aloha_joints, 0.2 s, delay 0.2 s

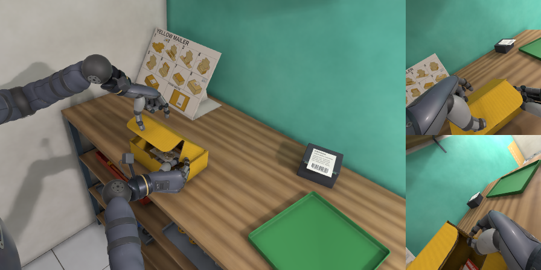R joints 28 4 -65 94 -53 -77 161, 579 56 921, 86 49 -15, 49 -87 0, 0, tips 16 39 124, 18 53 125, 7 45 63, -10 43 56, -22 42 51. L joints 52 45 -40 118 47 -84 53, 557 171 1014, 10 -22 -97, -99 2 -10, 48, tips 15 -3 125, 15 -90 125, 6 -44 74, -10 -40 67, -21 -39 59. Torso joints 677. Base. Camera 189 -424 1501, 55 57 -61, 75 -66 6
[0.916, 0.788, -0.703, 2.055, 0.818, -1.462, 0.933, 0.50, 0.015, -0.003, 0.125, 0.015, -0.090, 0.125, 0.006, -0.044, 0.074, -0.010, -0.040, 0.067, -0.021, -0.039, 0.059, 0.484, 0.068, -1.127, 1.640, -0.921, -1.346, 2.811, 0.00, 0.016, 0.039, 0.124, 0.018, 0.053, 0.125, 0.007, 0.045, 0.063, -0.010, 0.043, 0.056, -0.022, 0.042, 0.051, 0.677, 0.000, 0.000, 0.000]

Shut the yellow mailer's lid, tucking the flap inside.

[1.067, 0.661, -0.792, 1.796, 0.964, -1.626, 0.945, 0.51, 0.015, -0.003, 0.125, 0.015, -0.091, 0.125, 0.006, -0.044, 0.074, -0.010, -0.040, 0.067, -0.021, -0.039, 0.059, 0.485, 0.070, -1.128, 1.641, -0.919, -1.344, 2.810, 0.00, 0.017, 0.050, 0.120, 0.019, 0.039, 0.119, 0.007, 0.045, 0.063, -0.011, 0.043, 0.056, -0.022, 0.042, 0.050, 0.677, 0.000, 0.000, 0.000]
